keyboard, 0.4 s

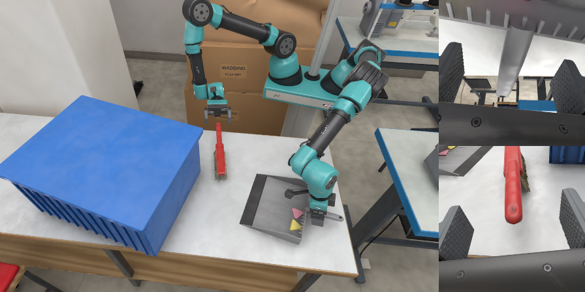R 4 826 902, 5 9 -99, -100 1 -5, 94. L 365 845 453, 24 97 -9, 35 0 94, 94. Camera 1668, 1 75 67, 100 -1 0

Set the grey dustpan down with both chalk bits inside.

R> a3 r56 w45 L> a8 r72 w3
